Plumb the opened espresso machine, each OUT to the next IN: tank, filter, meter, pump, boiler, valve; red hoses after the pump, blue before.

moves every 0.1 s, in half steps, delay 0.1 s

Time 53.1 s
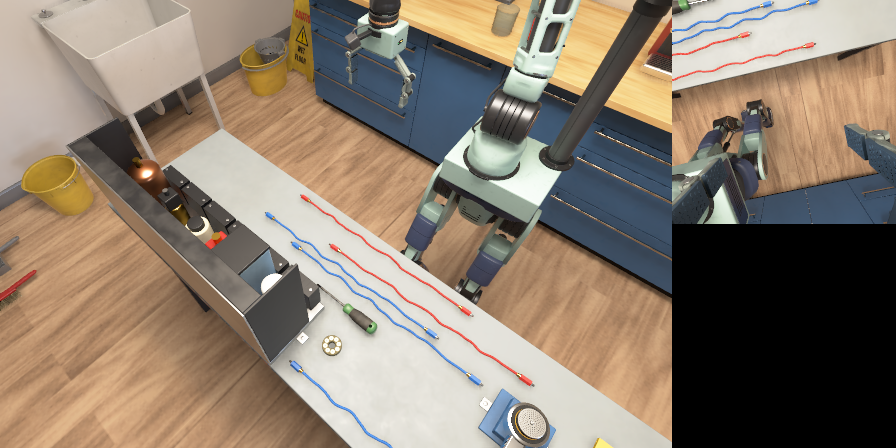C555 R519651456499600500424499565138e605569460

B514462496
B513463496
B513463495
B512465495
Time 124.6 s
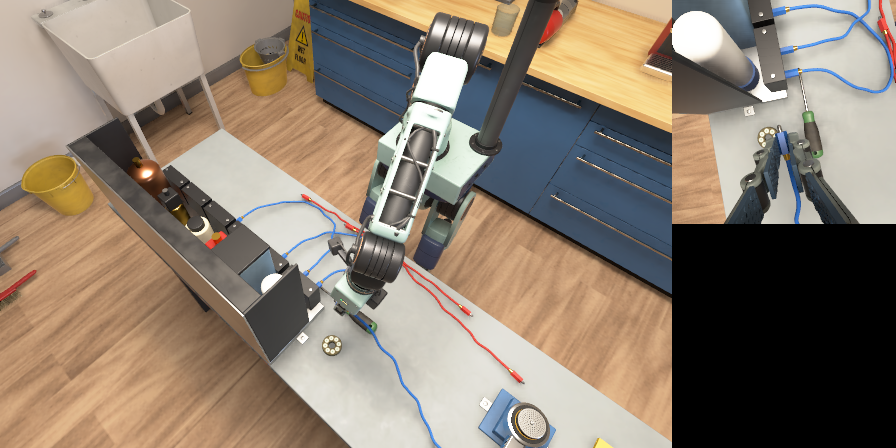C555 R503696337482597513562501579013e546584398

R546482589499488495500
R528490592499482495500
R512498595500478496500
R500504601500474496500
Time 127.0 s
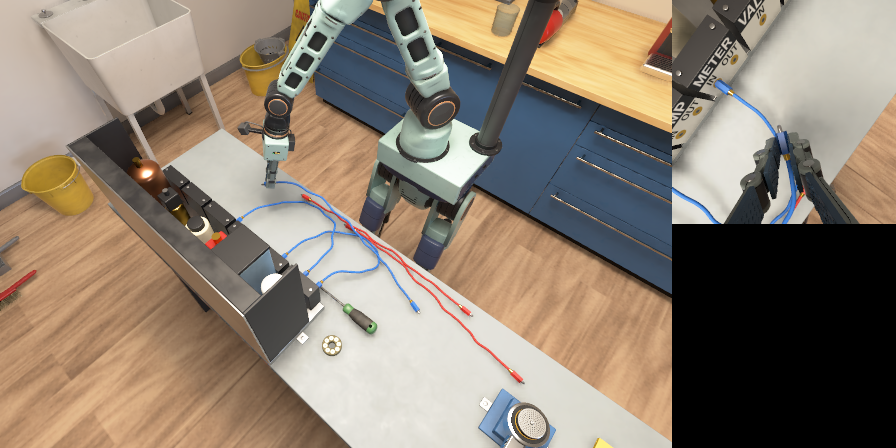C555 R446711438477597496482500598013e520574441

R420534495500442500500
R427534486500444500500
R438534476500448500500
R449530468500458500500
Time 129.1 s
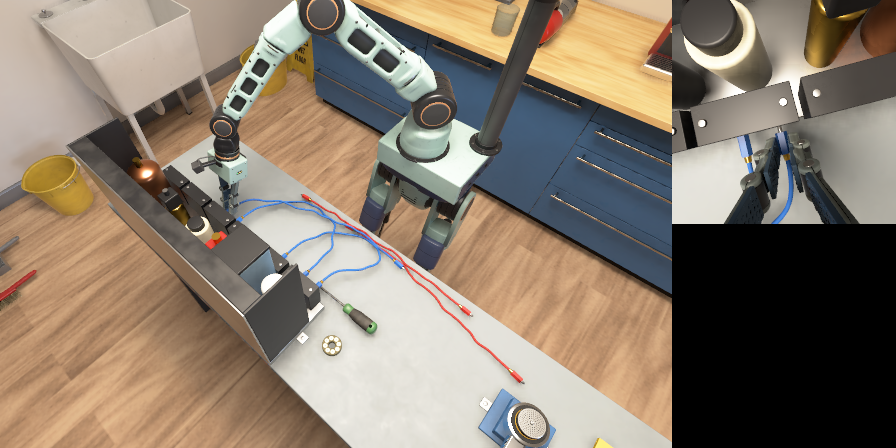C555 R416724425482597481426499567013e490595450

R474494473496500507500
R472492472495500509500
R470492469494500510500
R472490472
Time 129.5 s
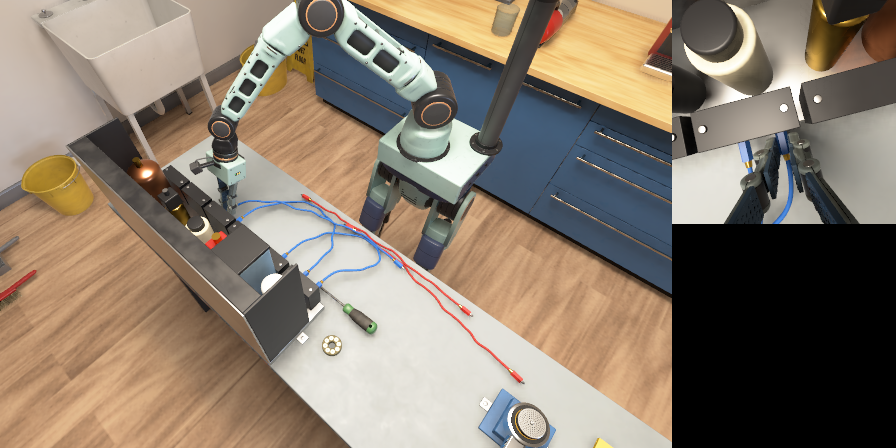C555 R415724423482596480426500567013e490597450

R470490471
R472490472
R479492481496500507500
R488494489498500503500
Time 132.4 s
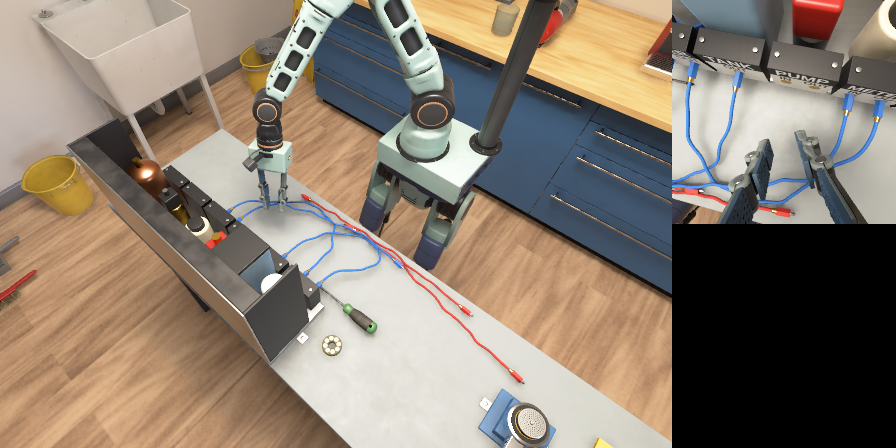C555 R454710414493597475403499523032e513577454

R592500449499470497500
R592500449498470499500
R589500450498468499500
R592500449499468497500
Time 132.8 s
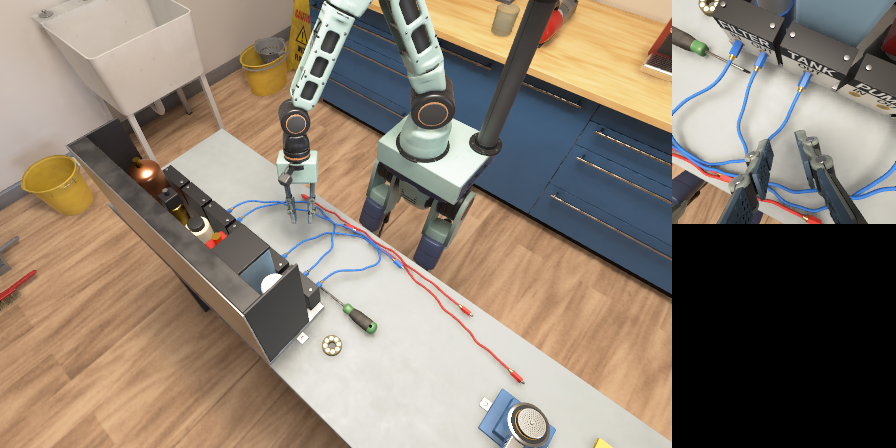C555 R474710402498597474400498500032e520574451

R592500449499468497500
R592500449500468500500
R588504451500470500500
R589510450498470499500
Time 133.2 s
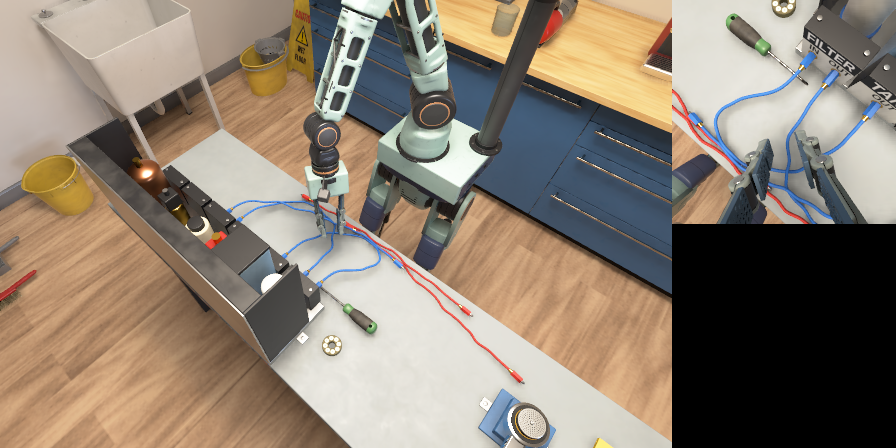C555 R494710391504597475403498476032e526571447

R589518450498468499500
R587524453499468497500
R586530450499468497500
R582534453498470499500
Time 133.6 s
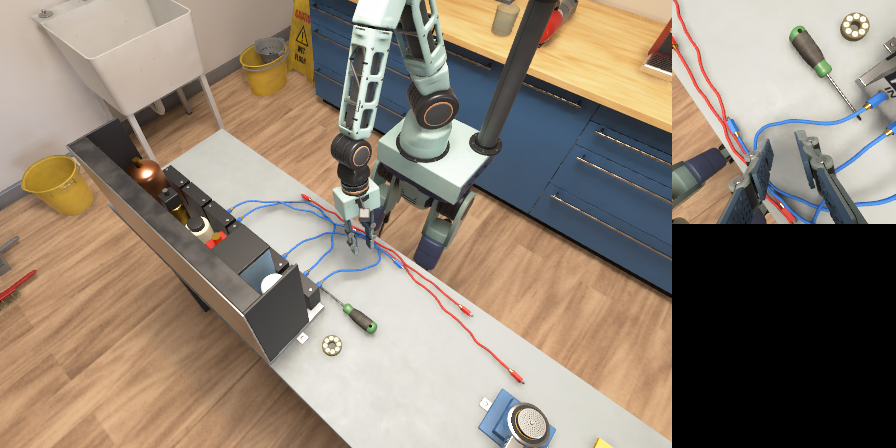C555 R516715379511597477413499452032e524573438

R581538455498470499500
R575536458498472499500
R565534463500476500500
R554530471500480500500
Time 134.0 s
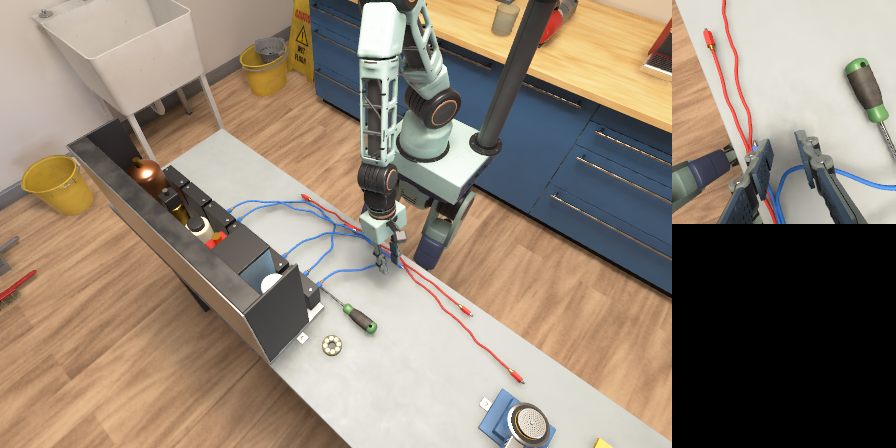C555 R531722371516597479423499436032e521576428

R536522481498486499500
R519514490498492499500
hold
hold
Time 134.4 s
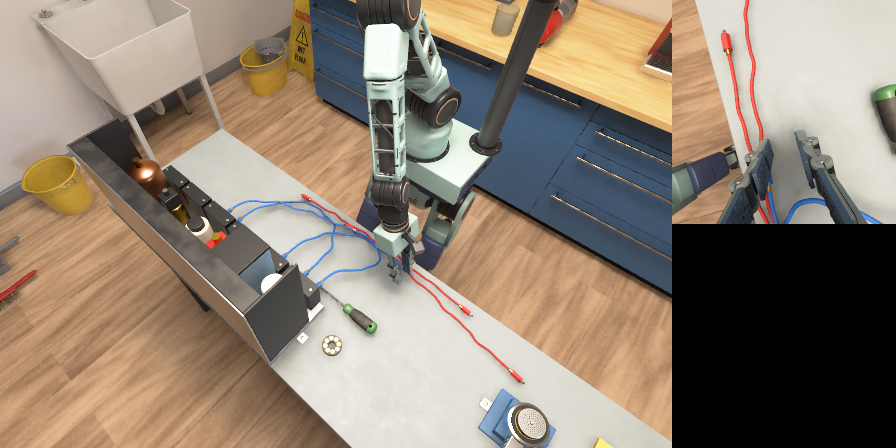C555 R538726367518597481430499429032e521580419

hold
R500500500
B495495500
B488487500
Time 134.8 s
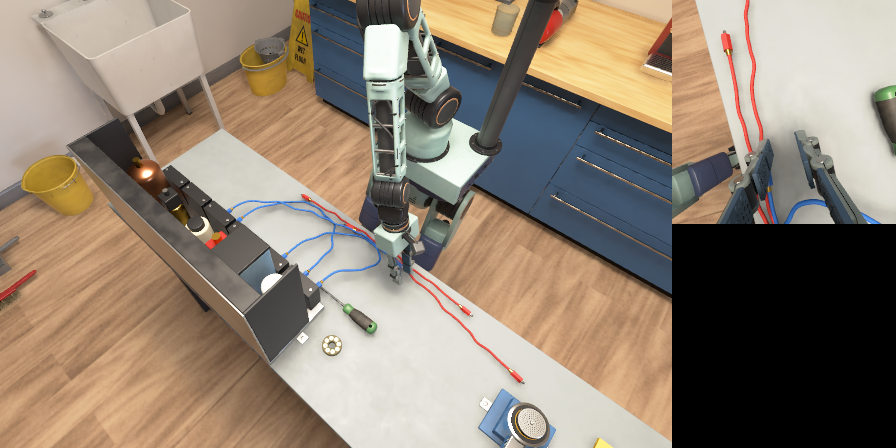C555 R538727367518597481429499429032e520580420

B481479500
R498498503500500500500 B479476500
B481478500
B487486500
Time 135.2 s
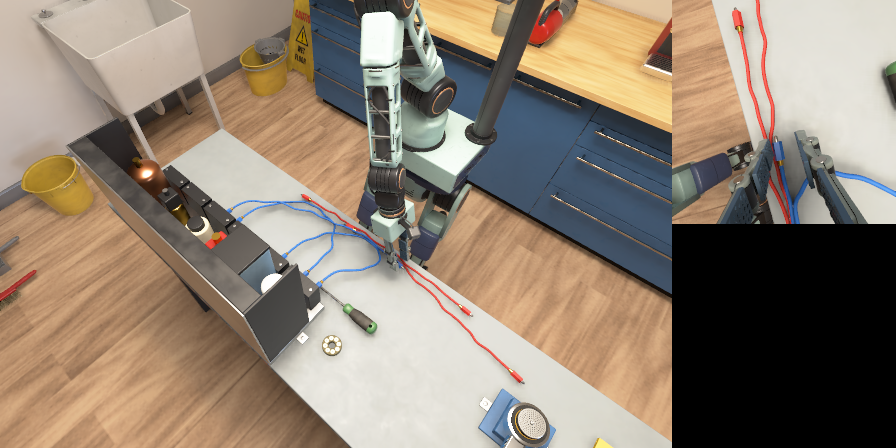C555 R536726379518597481429499429032e520580429

hold
hold
hold
hold
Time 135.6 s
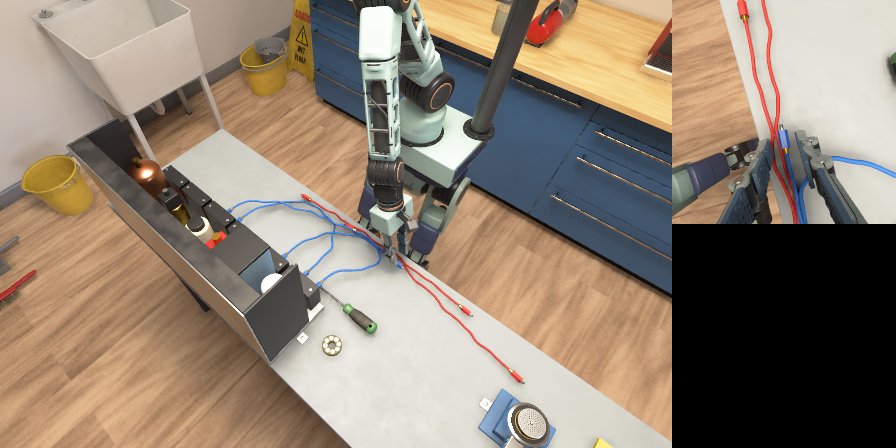C555 R536726382518597481429499429032e519580434

hold
hold
R503506499505502503494
R503510499509502508500
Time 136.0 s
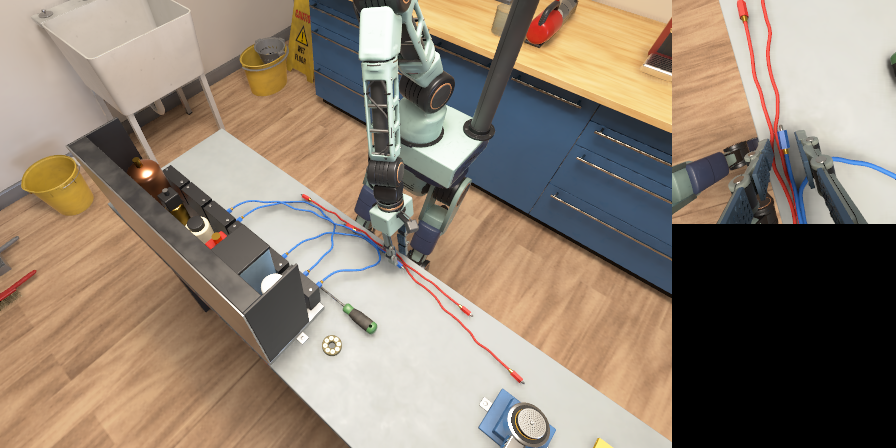C555 R536726382518597481429499429032e519580433

R506516497514504512500
R508520498516506516500
R506522497514506515500
R504522498510504510500
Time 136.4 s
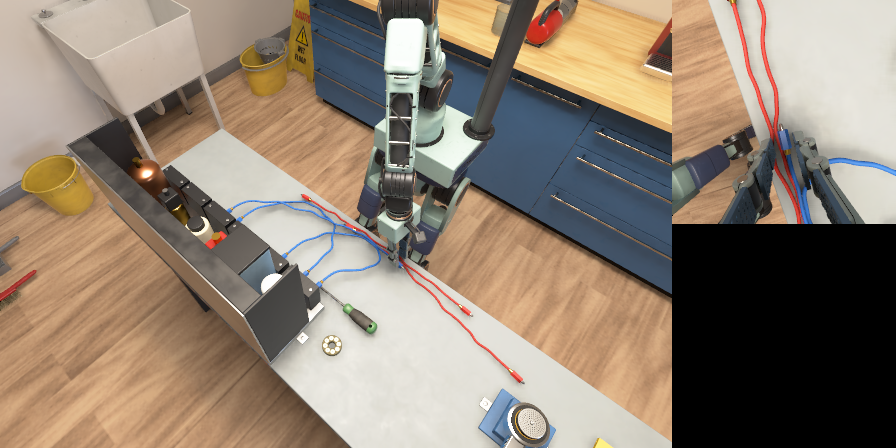C555 R538730381508599491427500432026e530580424

R500520500
R498514499
R495506497499504502500
R489502491499508502500
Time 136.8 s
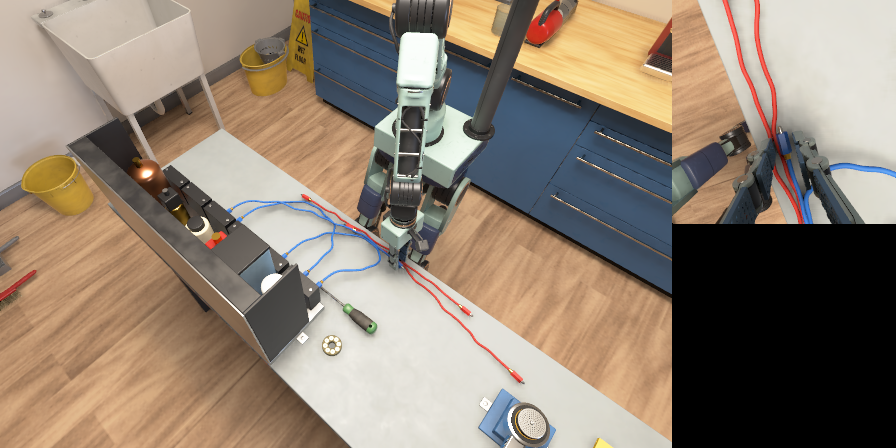C555 R538734381505600494426500433026e535582417

R484500484500512500500
R479500481500516500500
R480500482500514500500
R486500488498510499500
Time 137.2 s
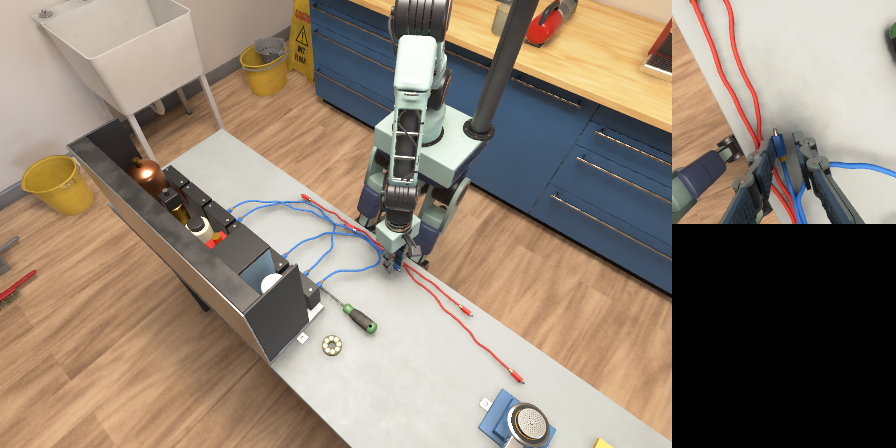C555 R534734377504600493420499440026e535583416

R494494499492506493500
R499488509484502488500
R502484513478500485500
R501486510480500486500
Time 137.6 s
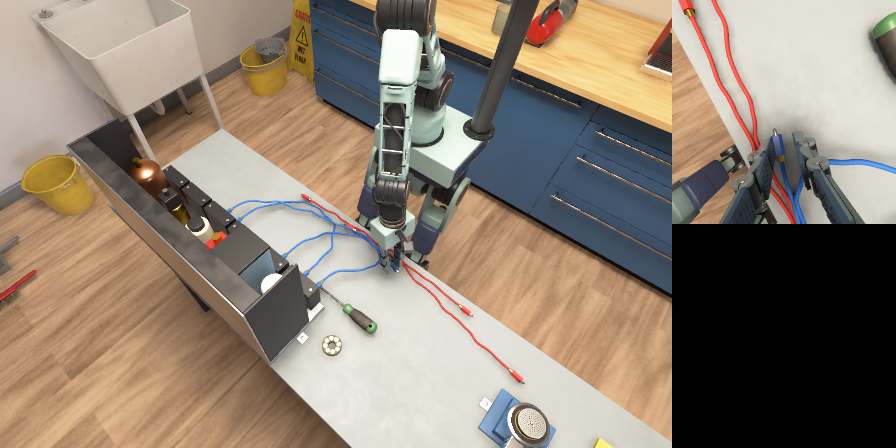C555 R533732378509598485418499443026e529583420

R500490504487500490500
hold
hold
hold
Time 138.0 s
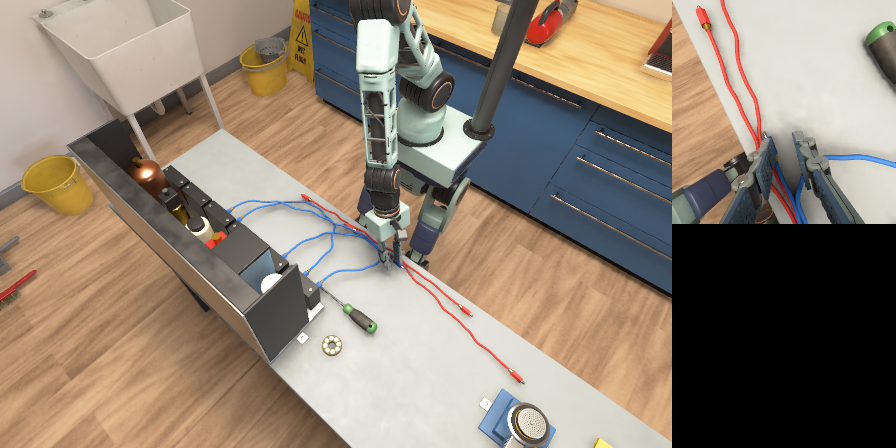C555 R533731379515596478418500443026e518583429

R505502503504496505497
R512502507511490509497
R519502506516486512500
R520504509517484514500
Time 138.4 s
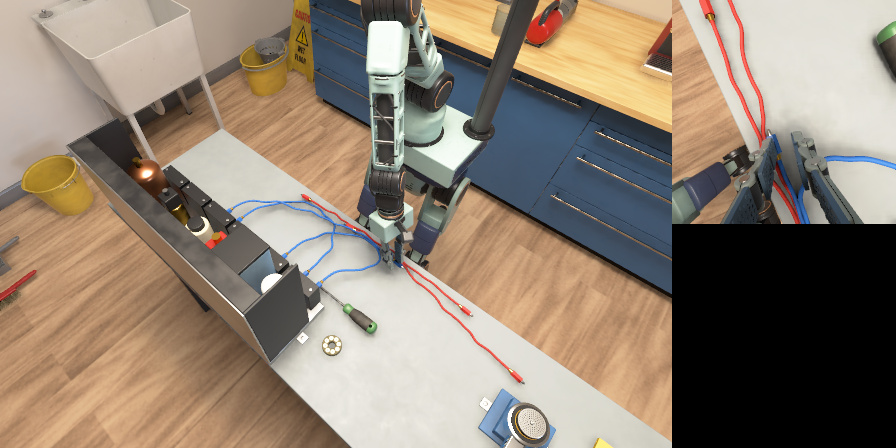C555 R535731380512598484420499439023e523582426

R516508509515488513500
R512510507511492509500
R505514503506496506500
R502514501
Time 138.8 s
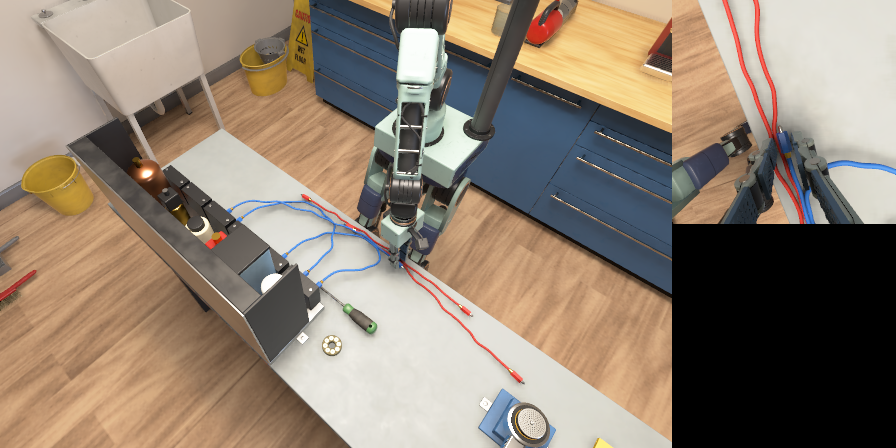C555 R538733381505600494426500433023e535581419

R498508499500502500500
R494502494500504500500
R488500489500506500500
R484500484500510500500
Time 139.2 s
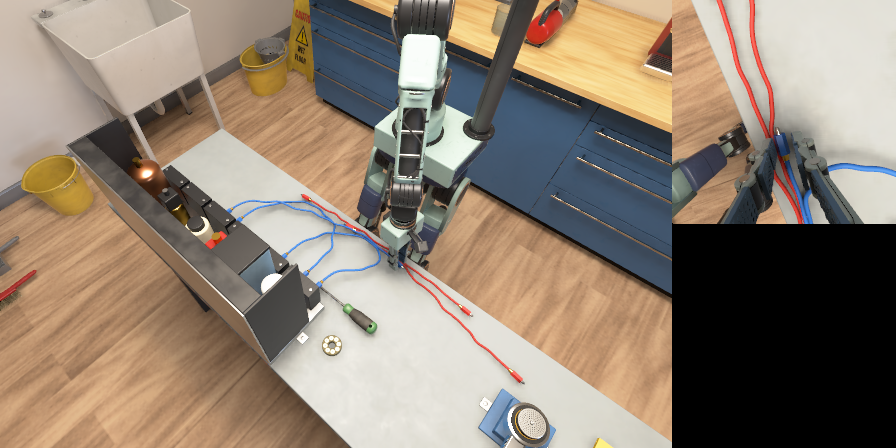C555 R537734380504600494424499435023e536583416

R479500484500512500500
R481500485500510500500
R485500487500508500500
R492500491500506500500
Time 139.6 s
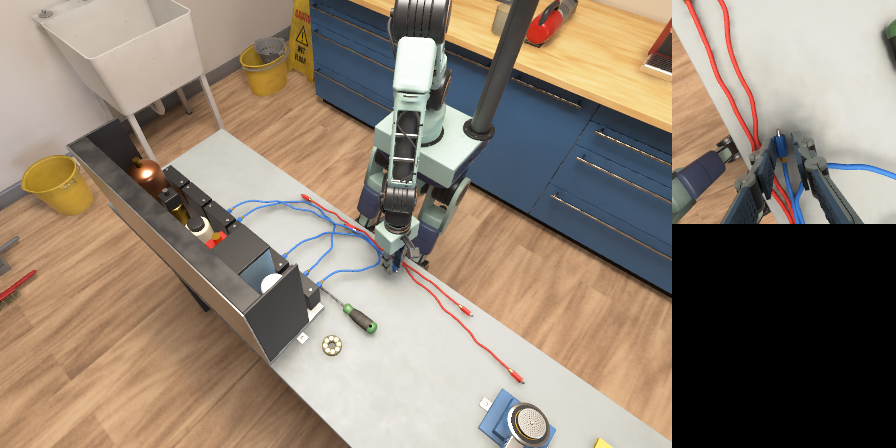C555 R533734377504600494420500440023e535584416

R496500495
hold
hold
hold
R500502504493502496500
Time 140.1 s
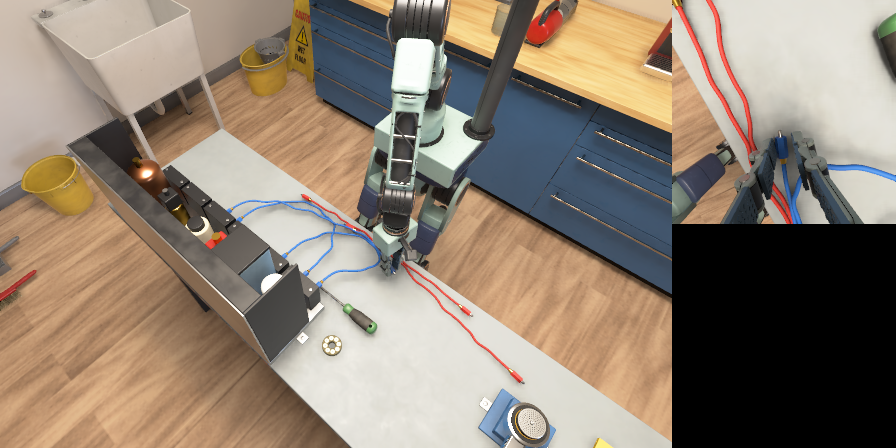C555 R532734376504600494419500442023e534584415

R498506508486504492500
R497506512484506488500
R498506511484506488500
R498506508485504489500
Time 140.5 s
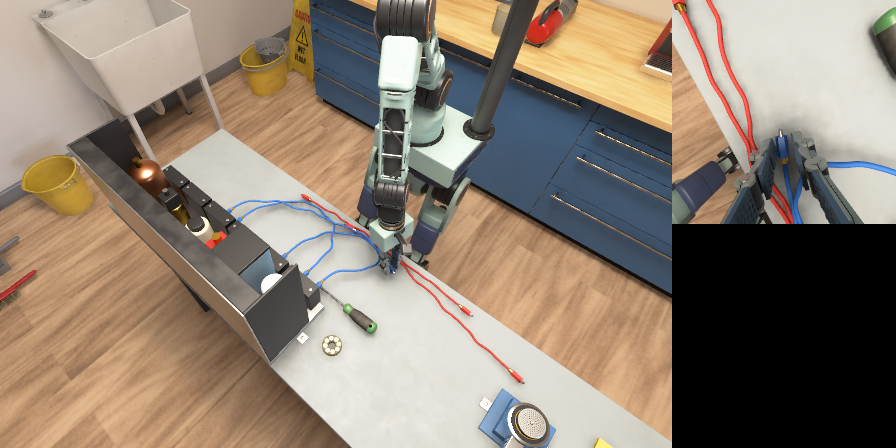C555 R532735377508599486417499444023e527584419

R499504506489504491500
hold
R501500503498500499500
hold
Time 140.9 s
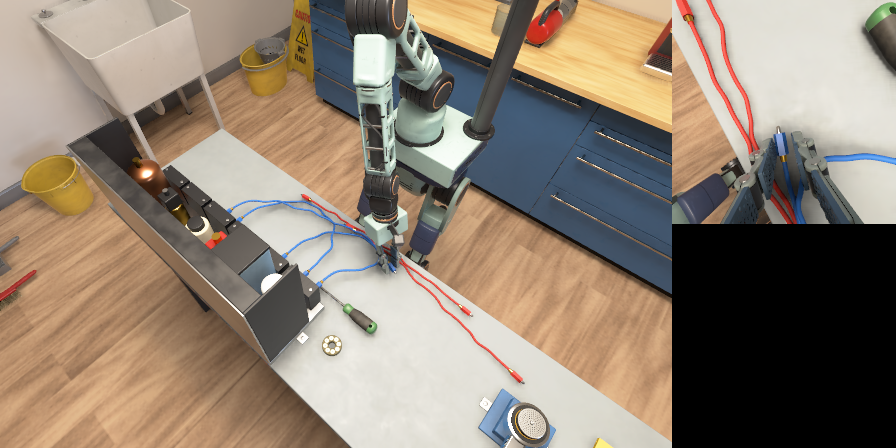C555 R532736379513597477415499447023e516586425

R500502500500500500477
hold
hold
hold
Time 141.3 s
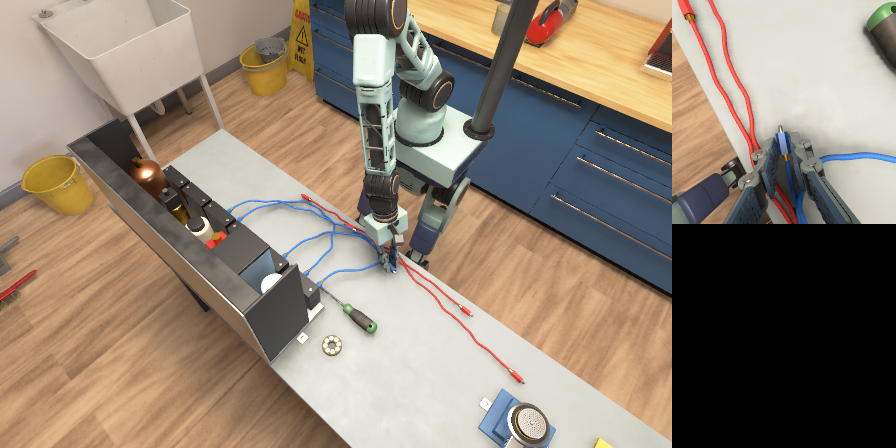C555 R532736379513596477415499447015e516586425

hold
hold
hold
hold
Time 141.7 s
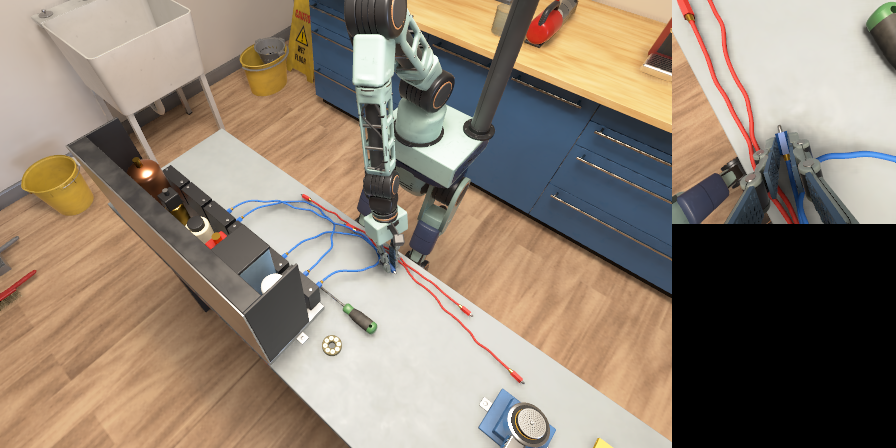C555 R532736379514596477415499447013e516586425

R500492500
R500482500
R499464502
R496446507
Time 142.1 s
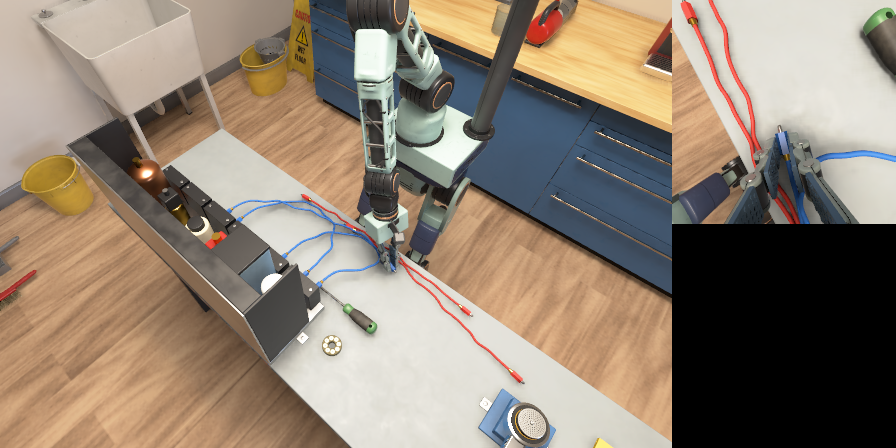C555 R532733379513596477415499447013e517585426

R492426514
R487416518
R475414520498506499500
R459418520499512497500e554462579
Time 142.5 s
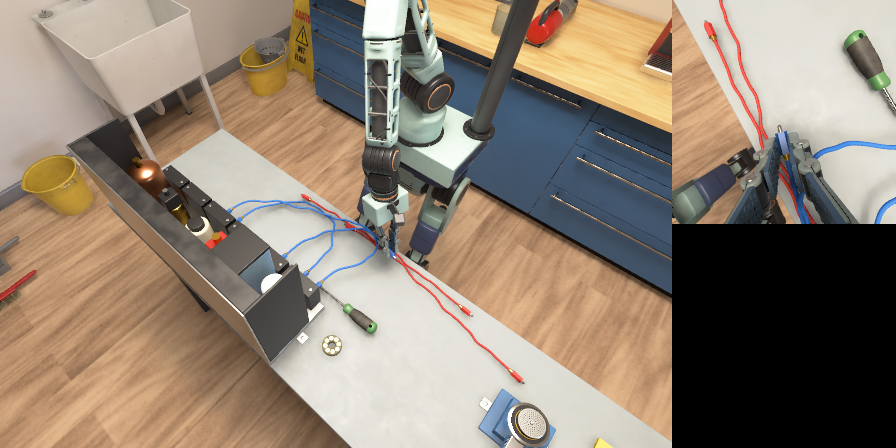C555 R529717382513597477415499447013e523575441

R442422517499518497500
R430426513501524498500
R422430511500528500500
R420432512498530499500
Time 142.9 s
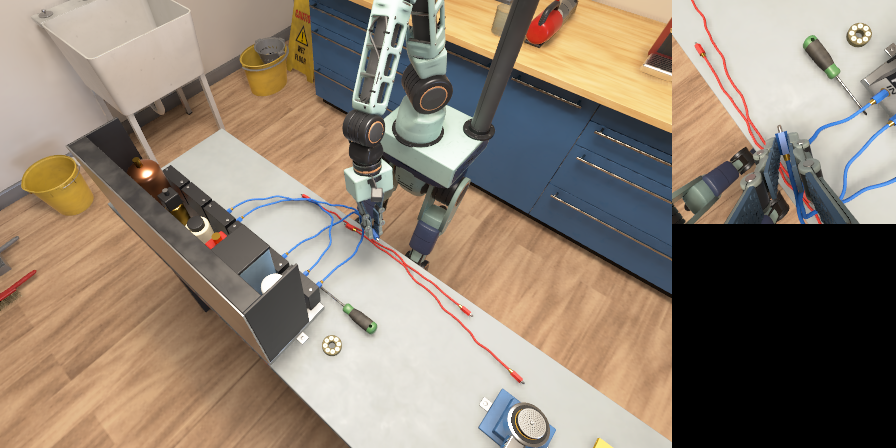C555 R517700386510596475408499461013e536569455

R419434513498532499500
R418440515500534500500
R416452518500540500500
R414462522500548500500
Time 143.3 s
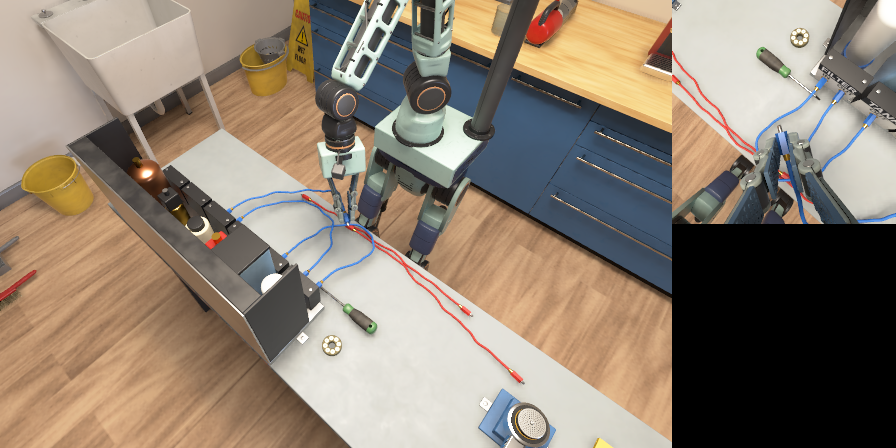C555 R499686389504596472401500485013e544567459

R412472525499554502500
R412480525499556502500
R412484525499556502500
R415490527499554502500
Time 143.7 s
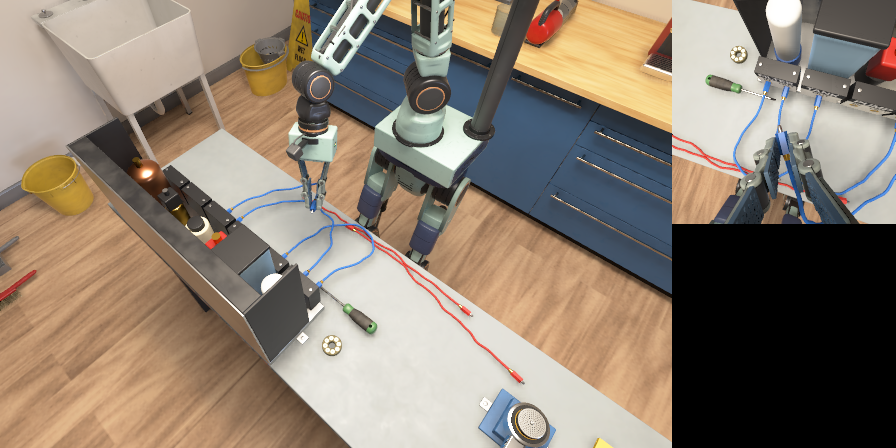C555 R480680395493596472403500525013e544567460

R429508531500546500500
R445530531502536501500
R460560533502528501500
R476580534503518499500
